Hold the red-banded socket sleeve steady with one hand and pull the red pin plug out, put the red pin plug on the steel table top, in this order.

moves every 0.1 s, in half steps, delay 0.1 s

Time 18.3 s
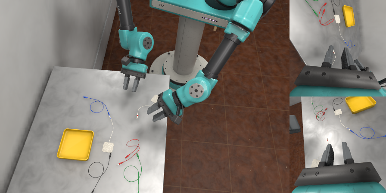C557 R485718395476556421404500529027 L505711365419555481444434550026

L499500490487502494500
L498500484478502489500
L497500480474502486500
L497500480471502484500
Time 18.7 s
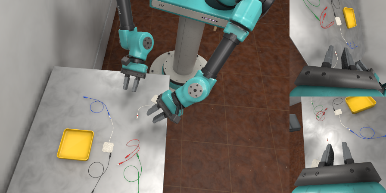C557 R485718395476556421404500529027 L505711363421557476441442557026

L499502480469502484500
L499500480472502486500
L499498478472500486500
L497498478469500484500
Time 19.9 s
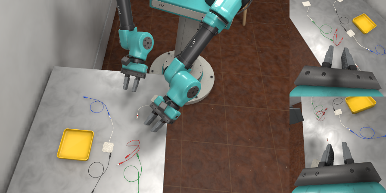C557 R485718395476556421404500529027 L503711351436554446435500576026

hold
L519492493500498500500
L544484483500494502500
L567474474500492502500
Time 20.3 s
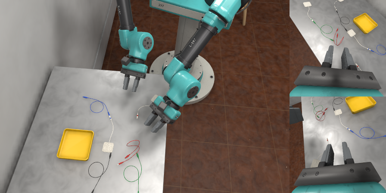C557 R485718395476556421404500529027 L505711351437555445435500576026

L577472471500492500500
L571472471498492500500
L552482480500494500500
L527490490500496500500
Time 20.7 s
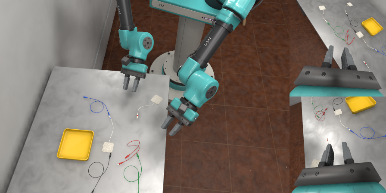C557 R485718395476556421404500529027 L520705345440554441430500572026

L511498494
hold
hold
hold
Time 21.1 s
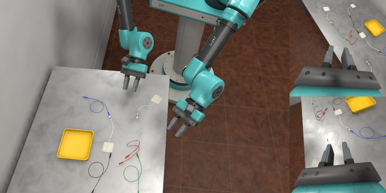C557 R485718395476556421404500529027 L524704343441554440429500570026

hold
hold
hold
hold
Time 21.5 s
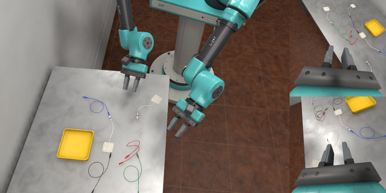C557 R485718395476556421404500529027 L523704343441554440429500570026

hold
hold
hold
hold
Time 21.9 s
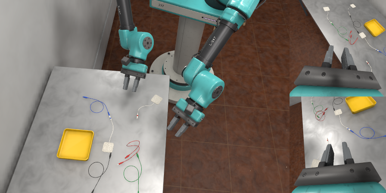C557 R485718395476556421404500529027 L523704343441554440429500570026

hold
hold
hold
hold
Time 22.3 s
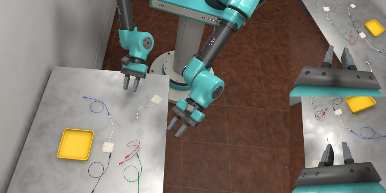C557 R485718395476556421404500529027 L523704343441554440429500570026

done
